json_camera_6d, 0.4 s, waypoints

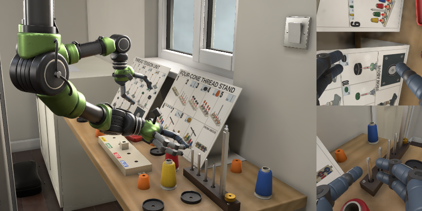R 74 131 1093, 85 43 -30, -43 24 -87, 20, tips 0 -19 146, 12 18 147, -12 18 147. L -76 -52 1500, 60 68 42, -72 68 -8, 81, tips 0 50 146, 12 -48 147, -12 -48 147. Base. Camera 513, 1 -96 -27
{"right": {"position": [0.074, 0.131, 1.093], "rotation": [0.301, -0.871, -0.388, -0.427, 0.241, -0.872], "gripper": 0.020, "thumb": [0.000, -0.019, 0.146], "index": [0.012, 0.018, 0.147], "middle": [-0.012, 0.018, 0.147]}, "left": {"position": [-0.076, -0.052, 1.500], "rotation": [0.343, 0.255, -0.904, -0.724, 0.685, -0.082], "gripper": 0.081, "thumb": [0.000, 0.050, 0.146], "index": [0.012, -0.048, 0.147], "middle": [-0.012, -0.048, 0.147]}, "base": [0.000, 0.000, 0.000]}

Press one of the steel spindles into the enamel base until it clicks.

{"right": {"position": [0.074, 0.139, 1.096], "rotation": [0.301, -0.871, -0.388, -0.427, 0.241, -0.872], "gripper": 0.020, "thumb": [0.000, -0.019, 0.146], "index": [0.012, 0.019, 0.147], "middle": [-0.012, 0.019, 0.147]}, "left": {"position": [-0.076, -0.043, 1.503], "rotation": [0.343, 0.256, -0.904, -0.725, 0.684, -0.081], "gripper": 0.081, "thumb": [0.000, 0.050, 0.146], "index": [0.012, -0.049, 0.147], "middle": [-0.012, -0.049, 0.147]}, "base": [0.000, 0.000, 0.000]}
